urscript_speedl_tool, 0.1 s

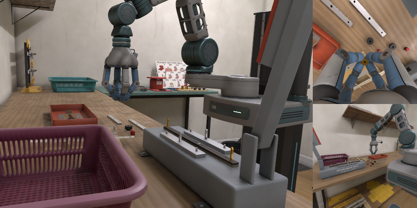R -115 108 867, 0 100 0, 40 0 -92, 14, tips 0 -16 157, 16 0 157, 0 17 157, -17 0 157. Camera 230, 1 15 99, 100 -3 0

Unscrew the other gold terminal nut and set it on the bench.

speedl(in_tool([-0.048, -0.095, 0.184, -0.02, 0.01, 1.82]), a=5)
rq_move(255)
set_thumb([0.000, 0.000, 0.000])
set_index([0.000, 0.000, 0.000])
set_middle([0.000, 0.000, 0.000])
set_ring([0.000, 0.000, 0.000])
